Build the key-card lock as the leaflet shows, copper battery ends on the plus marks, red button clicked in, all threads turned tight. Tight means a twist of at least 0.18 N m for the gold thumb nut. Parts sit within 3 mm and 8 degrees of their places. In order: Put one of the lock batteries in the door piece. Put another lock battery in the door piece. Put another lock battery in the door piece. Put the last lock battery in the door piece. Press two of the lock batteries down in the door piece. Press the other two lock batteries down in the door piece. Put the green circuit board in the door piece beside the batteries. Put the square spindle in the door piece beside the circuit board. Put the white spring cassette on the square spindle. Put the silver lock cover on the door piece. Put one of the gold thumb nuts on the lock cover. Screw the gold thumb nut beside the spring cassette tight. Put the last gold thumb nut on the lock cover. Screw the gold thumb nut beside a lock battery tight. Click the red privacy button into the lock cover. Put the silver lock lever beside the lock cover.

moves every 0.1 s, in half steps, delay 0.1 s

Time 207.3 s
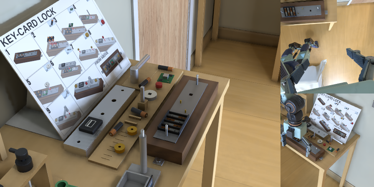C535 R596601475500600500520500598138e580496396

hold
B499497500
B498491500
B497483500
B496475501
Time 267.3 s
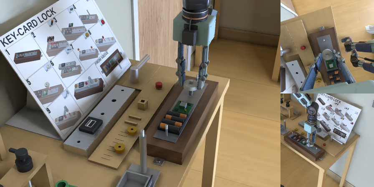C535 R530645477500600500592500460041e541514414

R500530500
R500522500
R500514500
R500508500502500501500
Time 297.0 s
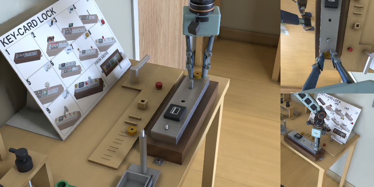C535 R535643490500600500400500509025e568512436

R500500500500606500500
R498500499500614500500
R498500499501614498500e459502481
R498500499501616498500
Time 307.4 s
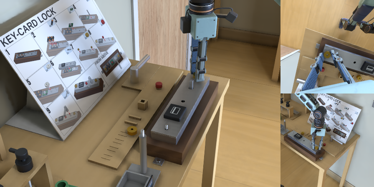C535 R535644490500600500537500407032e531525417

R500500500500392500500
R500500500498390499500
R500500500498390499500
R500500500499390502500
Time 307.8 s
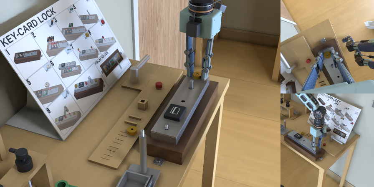C535 R535644490501600500594499465032e539520421

R500500500499392502500
R500500500500390500500e530488514
R500500500500390500500
R501500498498394499500
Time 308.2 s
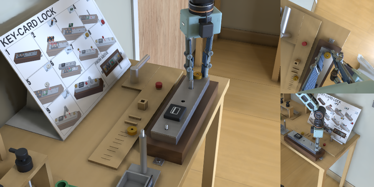C535 R535644490500600500589500545032e546517424

R500498500500390500500
R500500500499392502500
R500500500497394500500
R499500502500394500500
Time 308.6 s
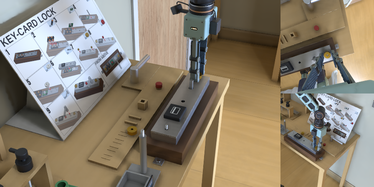C535 R535644490500600500526500597032e554514429

R500500500500392500500
R501500498500392500500
R500500500500392500500e526496515
R500500500499392502500
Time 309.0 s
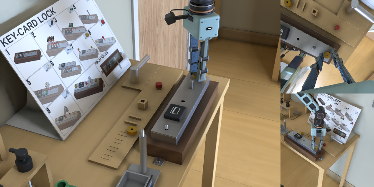C535 R535644490500600501447500585032e561513432

R500500500499392502500
R502500501500390500500
R498500499500392500500
R498502499500410500500
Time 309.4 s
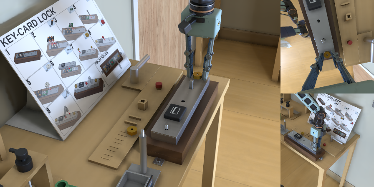C535 R535644490500600500402500518032e568513436

R500502500500440500500
R500500500500468500485
R500500500500488500500
hold
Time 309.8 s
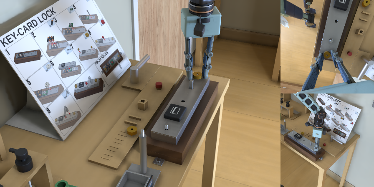C535 R535644490500600501401500488025e570513437

hold
hold
hold
R500500500499500502490
hold
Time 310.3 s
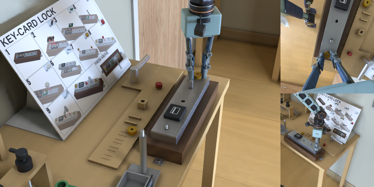C535 R535644490500600501401500488024e570513437

hold
R500500500500500500500
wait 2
R500500500500546500500
R500500500500592500500e468498482
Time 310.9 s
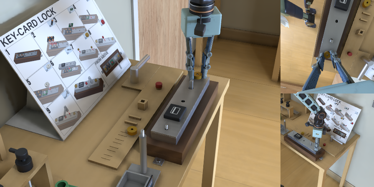C535 R535644490500600500400500492024e569513437

R500500500500610500500
R498500499500610500500
R498500499500610500500
R497500500501610498500
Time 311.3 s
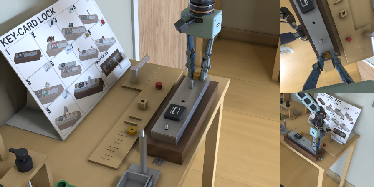C535 R535644490500600500426500568024e562513433

R499500502501608498500
R499500502501612498500
R499500502501608498500
R499500502501608498500
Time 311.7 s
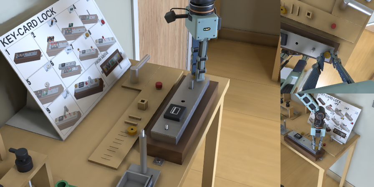C535 R535644490500600500500500600024e555514429

R499500502501610498500e461510479
R499500502501610498500
R499498502501610498500
R499498502503610500500
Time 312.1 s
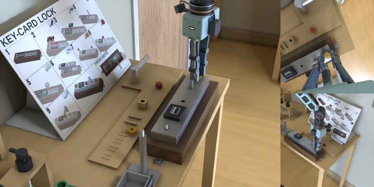C535 R535644490500600499574500568024e548516426

R499498502503610500500
R499498502501610498500
R499498502501610498500e459520481
R499498502501604498500
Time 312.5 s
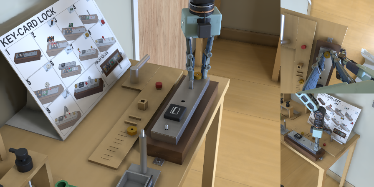C535 R535644489500600499599500490024e540519422

R499498502501588498500
R499498502501572498500
R500498503501562498500
R499498502500562500500
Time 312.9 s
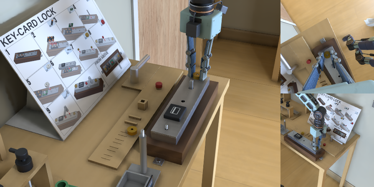C535 R535645490500600500575500434024e535522419

R499498502500564500500
R499498502500564500500
R499498502501562498490e477518487
R502500501501564498490
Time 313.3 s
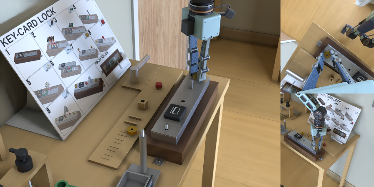C535 R535644490500600499538499408026e531526417

R502500501500564500500
R502500501500558500500
R502500501500534500500
hold
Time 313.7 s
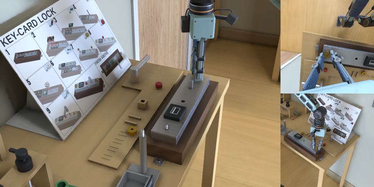C535 R535644490500600499495500400025e528528416

hold
R502500501500500500510
R502500501500500500509
R500500500
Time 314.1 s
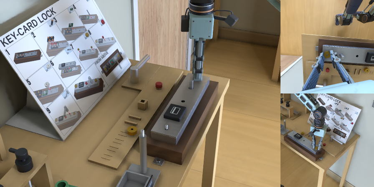C535 R535644490500600500494500400029e528528416

hold
R498498499
R500482500
R501464498
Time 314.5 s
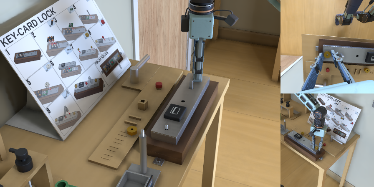C535 R535644490500600499494499400034e528527415

R497460495
R487468487500498500507
R470482474500488500500
R452494454500474500500e491488457
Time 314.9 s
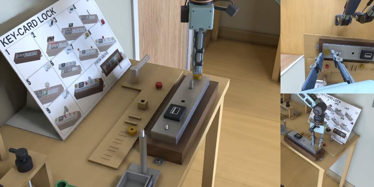C535 R533636488500600500496500400037e530523410

R434500438500444500500
R420500427500414500500
R418500423501400498500
R417502421500396500500
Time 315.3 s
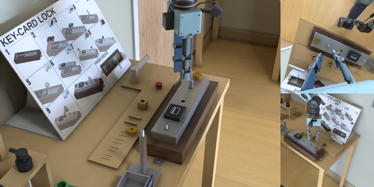C535 R518636474500600500544500410041e530518399

R414500422498394499500
R419500425498398499500
R423502429499404502500
R431508435499412502500
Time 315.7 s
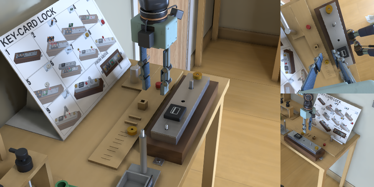C535 R500636457501600501595499468041e533514393

R444528448499426502500e489510491
R459548462499442502500
R478560480499462502500
R493562492499482502500
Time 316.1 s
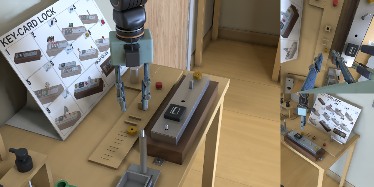C535 R489643446500600500598500520041e529518393

R500548500
R500526500500500500500
R500510500
hold
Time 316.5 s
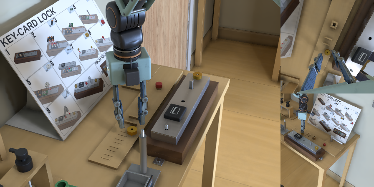C535 R489652446500600500597500524041e526521395

hold
hold
R502514501
R502526501
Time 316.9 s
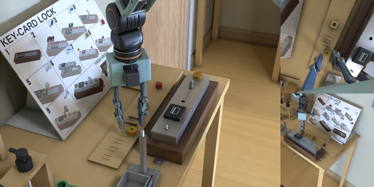C535 R489653446500600500597500524041e526522395

R500526500
R500518500
hold
R500502500
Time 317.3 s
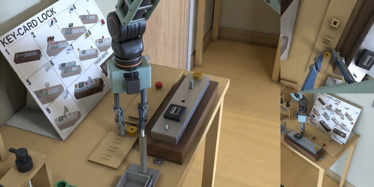C535 R489658446500600500597500524041e524524396

R500500500500500500476
hold
hold
hold
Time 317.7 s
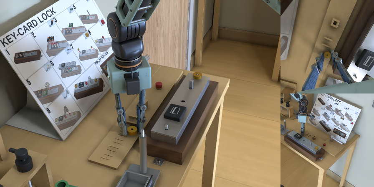C535 R489658446500600500597500524026e524524397

hold
hold
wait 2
R500480500500498500490
R501462498500488500500
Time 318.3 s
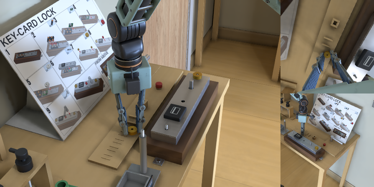C535 R489657446500600500597500524024e525523396

R509454495500454500500
R516458490498416499500
R521466489498396499500
R523476487498394499500
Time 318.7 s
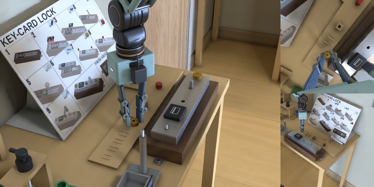C535 R491648444500600500577500564024e533515398

R522480485500394500500
R525480484498392499500e538474513
R524482486498392499500
R522482485498392499500
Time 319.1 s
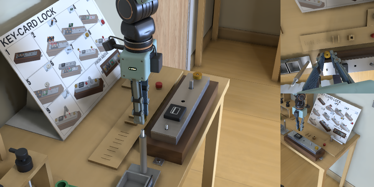C535 R497643441500600500506500600024e542509401

R524482486498392499500
R525482484498390499500
R525482484497392500500
R525482484499392502500
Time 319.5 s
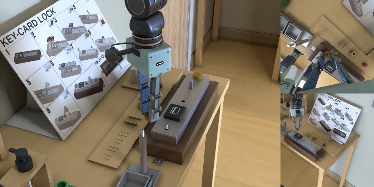C535 R502639438501600500431500572024e552504405

R524482486500394500500
R524484486498398499500
R526492483498414499500
R528502481500434500500
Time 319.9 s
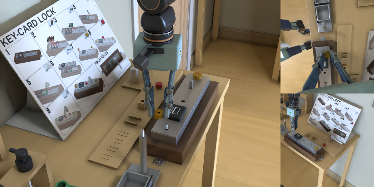C535 R507636435500600500400500503024e560501406

R517512488500464500500
R505516497498488499500
hold
R500502500
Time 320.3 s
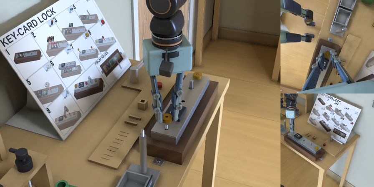C535 R511638433501600500402501479024e560501407

hold
hold
R499504502502488501500
R500508503500478503500
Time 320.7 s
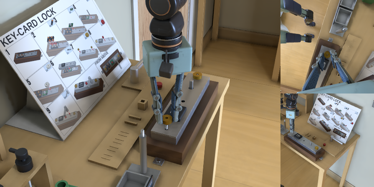C535 R510638433500600500402500478024e560501407

R502510501499482502500
R500512500500494500500
R500516500
R500516500
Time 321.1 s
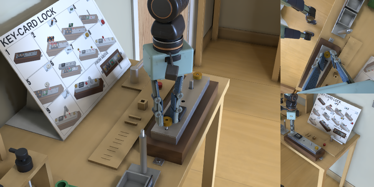C535 R511641433500600500405500468024e559502409

R500510500
hold
hold
R499502502500548500500
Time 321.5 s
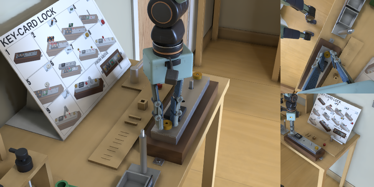C535 R511642433500600500405500468024e558502409

R499502502500596500500e480500474
R499502502500614500500
R499502502503616500500
R499502502503616500500
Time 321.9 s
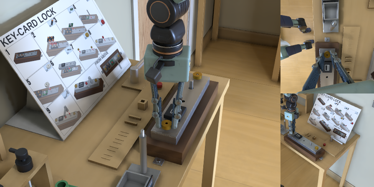C535 R511642433500600500406500535024e554502404

R499502502500616500500
R499502502500616500500
R499502502501614498500
R499502502501614498500
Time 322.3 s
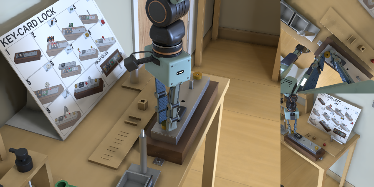C535 R511642433500600500465500594024e551503399

R499502502502616501500
R499502502502614501500
R499502502501616498500e476510466
R499502502501616498500
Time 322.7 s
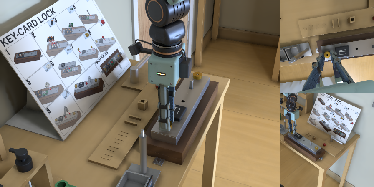C535 R511643433500600500549500587024e547504393

R499500502503616500500
R499500502503614500500
R499500502503614500500
R499500502502614501500e474514462
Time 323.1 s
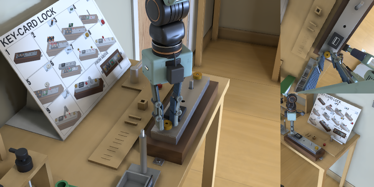C535 R511643433500600499598500519024e543506386

R499500502500616500500
R499500502501616498500
R499500502501614498500
R499500502501614498500
